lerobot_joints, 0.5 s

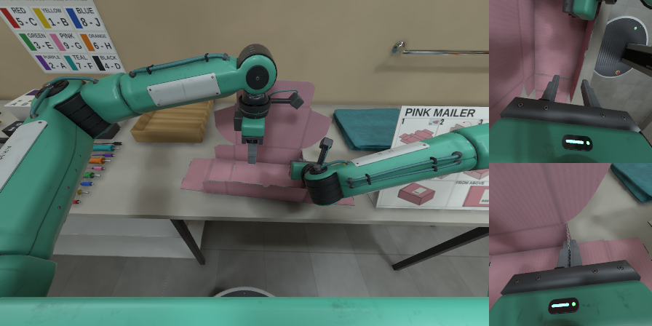R joints 102 44 -125 135 18 -83 114, 553 -198 57, 85 -8 -53, -9 -100 0, 2. L joints 95 16 -79 104 99 -100 -6, 483 -22 171, -3 0 -100, -100 9 3, 45. Torso joints 516. Base. Head 0 47. Camera 132 0 507, 68 0 -73, 0 -100 0
{"right_j1.pos": 101.7, "right_j2.pos": 44.1, "right_j3.pos": -124.7, "right_j4.pos": 135.3, "right_j5.pos": 18.2, "right_j6.pos": -82.7, "right_j7.pos": 114.3, "right_grip.pos": 2, "left_j1.pos": 94.6, "left_j2.pos": 16.0, "left_j3.pos": -79.4, "left_j4.pos": 103.6, "left_j5.pos": 98.6, "left_j6.pos": -100.3, "left_j7.pos": -6.2, "left_grip.pos": 41, "t1.pos": 515.9, "forward.pos": 0.0, "left.pos": 0.0, "turn_left.pos": 0.0, "pan.pos": 0.0, "tilt.pos": 47.0}

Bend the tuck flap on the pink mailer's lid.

{"right_j1.pos": 100.7, "right_j2.pos": 44.0, "right_j3.pos": -125.4, "right_j4.pos": 134.3, "right_j5.pos": 17.9, "right_j6.pos": -81.7, "right_j7.pos": 114.4, "right_grip.pos": 0, "left_j1.pos": 112.2, "left_j2.pos": 8.0, "left_j3.pos": -85.0, "left_j4.pos": 76.9, "left_j5.pos": 114.5, "left_j6.pos": -103.8, "left_j7.pos": -22.7, "left_grip.pos": 60, "t1.pos": 518.0, "forward.pos": -0.1, "left.pos": 0.0, "turn_left.pos": 0.0, "pan.pos": 0.0, "tilt.pos": 47.0}
